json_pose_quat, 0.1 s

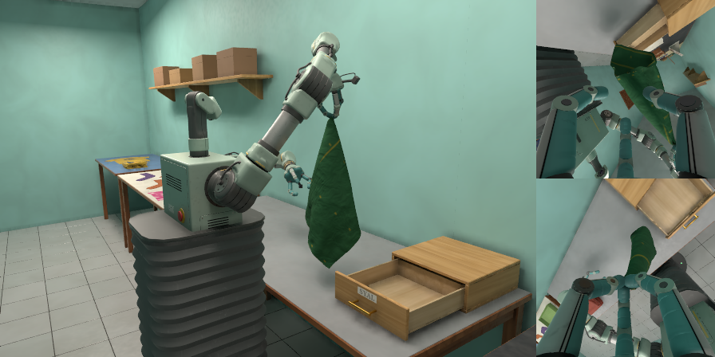R 495 -113 628, 23 8 -97, -96 -16 -24, 1, tips 0 -9 143, 7 2 142, -9 2 142. L 552 167 310, -29 -88 -37, 95 -32 0, 57, tips 0 37 147, 32 -18 147, -32 -18 147. Base. Camera -449 -1204 691, 51 84 -20, 85 -52 -3
{"right": {"position": [0.495, -0.113, 0.628], "rotation": [0.106, -0.759, 0.640, -0.063], "gripper": 0.001, "thumb": [0.000, -0.009, 0.143], "index": [0.007, 0.002, 0.142], "middle": [-0.009, 0.002, 0.142]}, "left": {"position": [0.552, 0.167, 0.310], "rotation": [0.329, 0.671, 0.484, -0.456], "gripper": 0.057, "thumb": [0.000, 0.037, 0.147], "index": [0.032, -0.018, 0.147], "middle": [-0.032, -0.018, 0.147]}, "base": [0.000, 0.000, 0.000]}

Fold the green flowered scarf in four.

{"right": {"gripper": 0.027, "thumb": [0.000, 0.014, 0.127], "index": [-0.022, -0.013, 0.115], "middle": [0.022, -0.013, 0.115]}, "left": {"index": [0.031, -0.018, 0.147], "middle": [-0.031, -0.018, 0.147]}}
